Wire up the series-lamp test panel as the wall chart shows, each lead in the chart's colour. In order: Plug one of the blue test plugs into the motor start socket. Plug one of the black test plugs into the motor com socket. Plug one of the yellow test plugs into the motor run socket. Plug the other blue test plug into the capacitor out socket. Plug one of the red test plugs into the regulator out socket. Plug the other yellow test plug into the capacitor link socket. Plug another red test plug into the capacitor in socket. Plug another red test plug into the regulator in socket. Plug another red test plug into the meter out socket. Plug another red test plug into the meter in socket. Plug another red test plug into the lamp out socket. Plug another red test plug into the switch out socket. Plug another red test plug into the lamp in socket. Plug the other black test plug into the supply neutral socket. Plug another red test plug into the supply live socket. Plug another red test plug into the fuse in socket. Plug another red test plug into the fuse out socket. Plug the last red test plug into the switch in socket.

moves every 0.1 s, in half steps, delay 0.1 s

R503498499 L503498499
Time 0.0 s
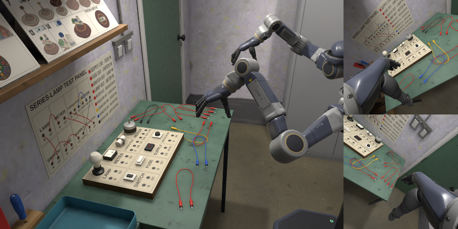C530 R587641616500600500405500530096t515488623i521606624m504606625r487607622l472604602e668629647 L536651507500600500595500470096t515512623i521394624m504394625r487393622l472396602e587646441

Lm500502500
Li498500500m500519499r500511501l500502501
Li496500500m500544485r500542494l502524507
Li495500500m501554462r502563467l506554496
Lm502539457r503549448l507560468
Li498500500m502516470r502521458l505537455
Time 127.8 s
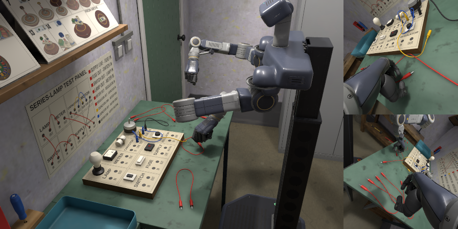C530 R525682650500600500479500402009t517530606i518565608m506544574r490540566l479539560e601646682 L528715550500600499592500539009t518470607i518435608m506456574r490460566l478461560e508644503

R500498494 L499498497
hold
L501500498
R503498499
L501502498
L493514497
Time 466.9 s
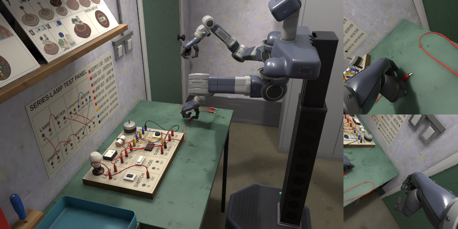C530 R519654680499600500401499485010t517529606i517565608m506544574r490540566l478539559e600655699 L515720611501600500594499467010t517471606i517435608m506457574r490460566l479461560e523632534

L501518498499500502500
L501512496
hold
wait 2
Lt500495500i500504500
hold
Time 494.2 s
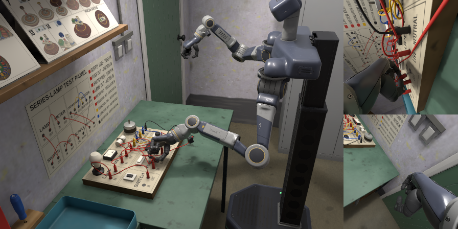C530 R519654680499600500401499485010t517529606i517565608m506544574r490540566l478539559e600655699 L470705504458554427587501451000t516464606i519443607m507455563r490457556l478458551e577689484

L504504506
L504494506
L500492504
L499494502
L500498500
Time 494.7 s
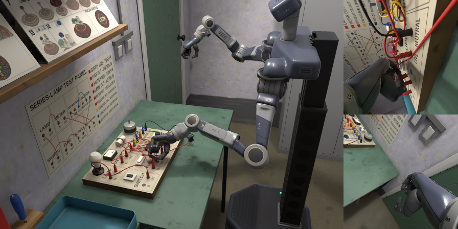C530 R519654680500600500401500485010t517529606i517565608m506544574r490540566l478539559e600655699 L470704505458555427587500450000t517464606i519443607m507455563r490457556l478458551e575689484

L504504501
L507506503
L509504504
L507506503
L504510501
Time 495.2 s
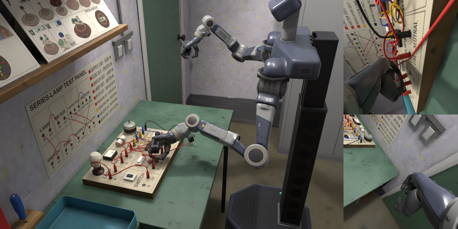C530 R519654680499600500401499485010t517529606i517565608m506544574r490540566l478539559e600655699 L471705506458554427587500450000t517464606i519443607m507455563r490457556l478458551e577690484

hold
hold
hold
Lt505488495
hold
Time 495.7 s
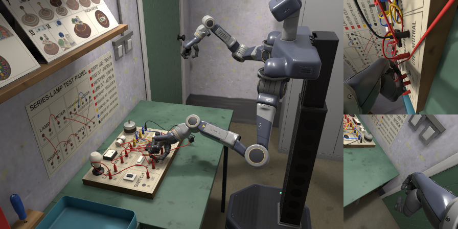C530 R519654680499600500401499485010t517529606i517565608m506544574r490540566l478539559e600655699 L471706506458554427587501450000t517464606i519443607m507455563r490457556l478458551e577690485

hold
hold
hold
L501508503
hold
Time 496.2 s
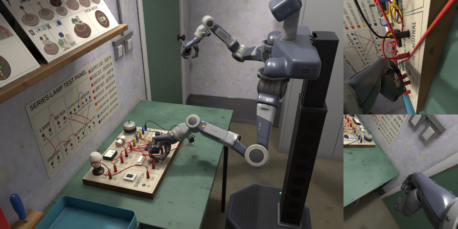C530 R519654680499600500401499485010t517529606i517565608m506544574r490540566l478539559e600655699 L471706506458554427587500450000t517464606i519443607m507455563r490457556l478458551e577690485

L503508503503496499500
L506506507509488495500
L506506511514480492500t504489496i502513491
L506506513516476493500
L506506513516474493500
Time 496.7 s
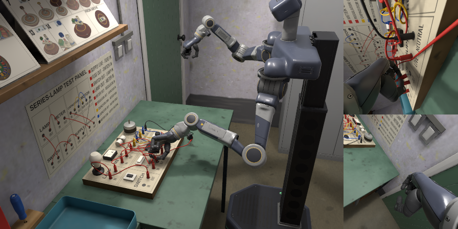C530 R519654680499600500401499485010t517529606i517565608m506544574r490540566l478539559e600655699 L472706507468561427592501460000t518464606i519443607m507455563r490457556l478458551e572690488

L508506514518474492500e462496520
L506506511515478495500
hold
L504504501t501486491i501513493
L504504501501500498500
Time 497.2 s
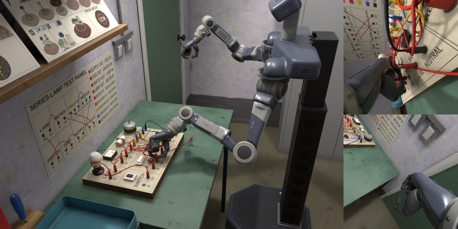C530 R519654680499600500401499485010t517529606i517565608m506544574r490540566l478539559e600655699 L473706509482569430597501476000t518465607i520443607m507455563r490457556l478458551e566690491

hold
hold
L504504500t502483490i501516489
L504508500t503480487i502520486
L506514500t504479486i503520485
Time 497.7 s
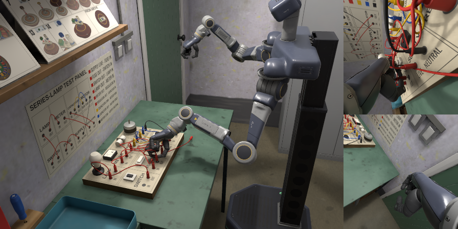C530 R519654680499600500401499485010t517529606i517565608m506544574r490540566l478539559e600655699 L473707509482569430597501476000t516464606i520443608m507455563r490457556l478458551e566690491

L506518500i504521485
L504516500
L504518500
L506520500
L504522500
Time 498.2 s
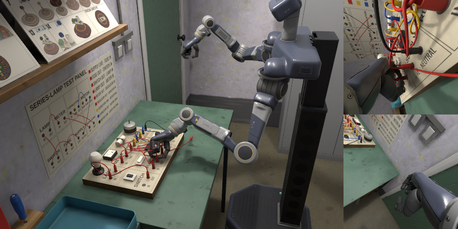C530 R520654680499600500401499485010t517529606i517565608m506544574r490540566l478539559e600655699 L474708510481569430597501476000t516463606i518442609m507455563r490457556l478458551e568691492

L503522499
L503518499
L504520500
L504524500
hold
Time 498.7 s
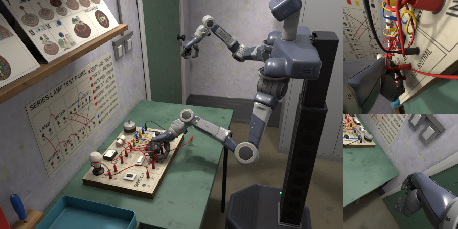C530 R520654680499600500401499485010t517529606i517565608m506544574r490540566l478539559e600655699 L474710510481569430597502476000t516463606i518442609m507455563r490457556l478458551e568692492

L503524499
hold
hold
L503520499
L503510497t505484491i504517488m500500501r500500501l501501501
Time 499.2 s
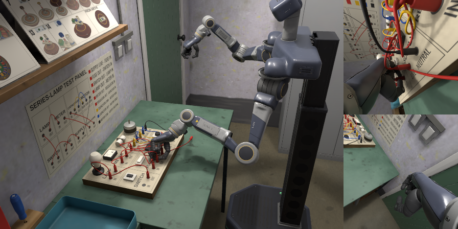C530 R520654680499600500401499485010t517529606i517565608m506544574r490540566l478539559e600655699 L474710510481569430597502476000t515463605i518442609m507455563r490457556l478458551e568692492

L501500496499500497500t502498499i501502496m500501505r500500503l500501501
L501498496t501516503i498484500m500502508r500502507l501503505
Lt500520504i497479501m500500506r500502508l501502505
Lt499519503i497479502m500500506r500502507l500501504
L504496500t500510500i499491500m499499505r500501505l500500502
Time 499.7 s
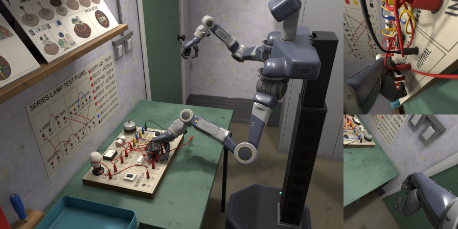C530 R519654680499600500401499485010t517529606i517565608m506544574r490540566l478539559e600655699 L474710510482569430597501476023t515479609i516425609m507457570r490459563l479461556e568692492

L507482509r500500504l500500502
L513462522i500501500m500499503
L521432540m500500501r500500501l500500502
L530408550500502500500r500500499e449468504
L540408550498512499500m500500499r500500498
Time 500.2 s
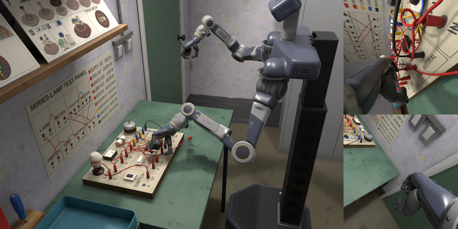C530 R519654680499600500401499485010t517529606i517565608m506544574r490540566l478539559e600655699 L477699516482569430597501475032t516486608i515421609m506456575r490460568l478461559e561688493

L549424540494524500500
L547452518488536504500
L542476497485544505500
L537492487487546506500e587510453
L535498488491546505500e595504454
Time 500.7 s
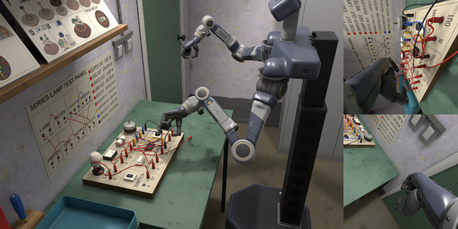C530 R519654680499600500401499485010t517529606i517565608m506544574r490540566l478539559e600654699 L488684522459562433585500448032t516486608i516421609m506456574r490460566l478461559e572688485

L533502493503540499500e584498462
L532506502512534492500e561490470
L528508511518526481500e531484471
L527510519523520475500
L528514532528514468500
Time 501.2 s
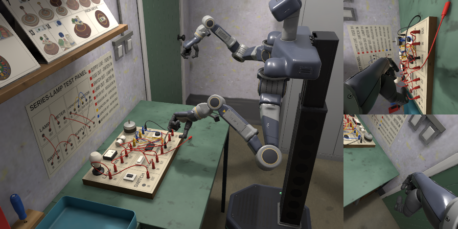C530 R519654680499600500401499485010t517529606i517565608m506544574r490540566l478539559e600655699 L495686524445569454564500423032t516486608i516421609m506456574r490460566l478461559e585685477

L532516545530508462500
L530516555531500459500
L529518558531494459500
L527520562532488461500
L527522562532484463500
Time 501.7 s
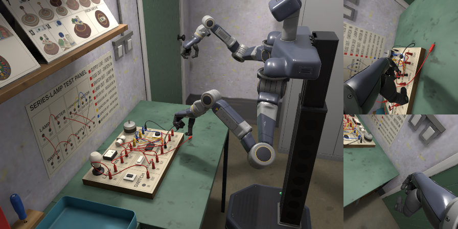C530 R519654680499600500401499485010t517529606i517565608m506544574r490540566l478539559e600655699 L504692538473594479562500422032t516486608i516421609m506456574r490460566l478461559e575684480

L530526566530484467500e478518530
L535534570529484470500e492526531
L537542564518488481500
L534546550
L524540531
